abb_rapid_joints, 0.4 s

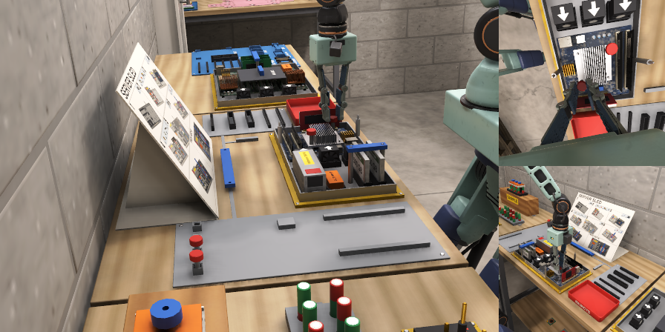R joints 38 15 4 129 -1 36 -129, 331 -198 77, 0 1 -100, 99 12 0, 20. Torso joints 370. Base. Camera 633 1080 511, -7 -92 -40, -99 10 -6
MoveAbsJ [37.5,15.3,4.3,128.5,-1.4,36.5,-129.0], vmax, fine, tool0;
g_MoveTo 20.1;
Set_torso [369.5];
Set_base [0.0,0.0,0.0];

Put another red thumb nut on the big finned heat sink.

MoveAbsJ [29.0,15.4,-5.0,128.8,2.8,35.9,-83.7], vmax, fine, tool0;
g_MoveTo 12.5;
